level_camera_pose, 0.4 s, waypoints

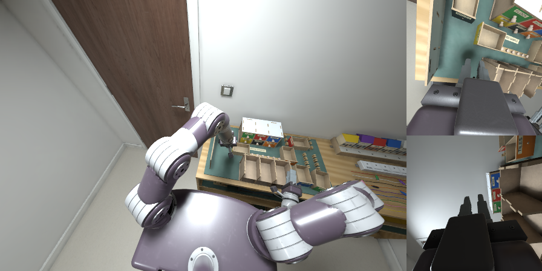R 479 717 272, 39 0 92, -1 100 1, 18. L 169 745 465, 26 92 29, 97 -23 -12, 18. Base. Camera 965, 0 81 59, 100 0 0
R620679318539500592499600501018 L542686366526592529597477488018 B500500500

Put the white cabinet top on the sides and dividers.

L520692386500600500598500480018
